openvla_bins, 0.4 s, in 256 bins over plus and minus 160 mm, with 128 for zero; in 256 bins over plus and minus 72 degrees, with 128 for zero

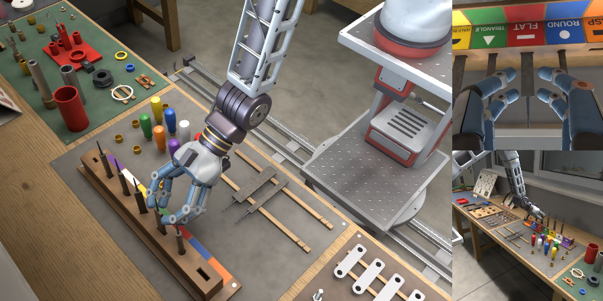R -115 114 762, -58 79 18, 66 59 -47, 31, tips 18 -24 147, 18 23 146, -18 22 146, -18 -22 146. Camera 786, 0 -63 -78

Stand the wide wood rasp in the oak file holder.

137 118 128 131 130 126 64 128 127 128 128 129 128 128 128 128 128 127 128
